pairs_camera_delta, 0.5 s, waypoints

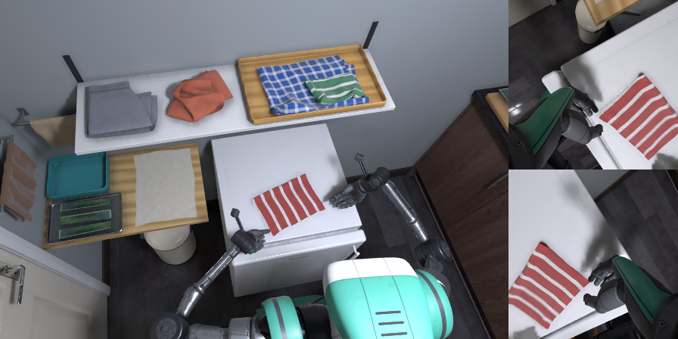R 319 120 1412, -82 50 28, 36 7 93, 25, tips 15 27 125, 21 67 126, 4 67 126, -13 67 121, -27 69 109. L 36 240 1335, 72 -10 69, 60 -41 -69, 25, tips 15 -27 124, 21 -67 126, 4 -67 126, -13 -67 122, -28 -69 109. Base. Camera 1360, 4 -47 -88

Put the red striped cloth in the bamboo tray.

R: position x=-1 y=-35 z=-25 rotation rx=+9.3 ry=+17.4 rz=-8.9 thumb thumb_x=+0 thumb_y=+0 thumb_z=+0 index index_x=+0 index_y=+0 index_z=+1 middle middle_x=+0 middle_y=+0 middle_z=+0 ring ring_x=+0 ring_y=-1 ring_z=+0 little little_x=+0 little_y=+0 little_z=+0 | L: position x=-19 y=-33 z=-35 rotation rx=-6.6 ry=-18.0 rz=+30.1 grip=+1 thumb thumb_x=+0 thumb_y=+0 thumb_z=+0 middle middle_x=+0 middle_y=+0 middle_z=+0 ring ring_x=+0 ring_y=+0 ring_z=+0 little little_x=+0 little_y=+0 little_z=+0 | base forward=+0 left=+0 turn_left=+0.0
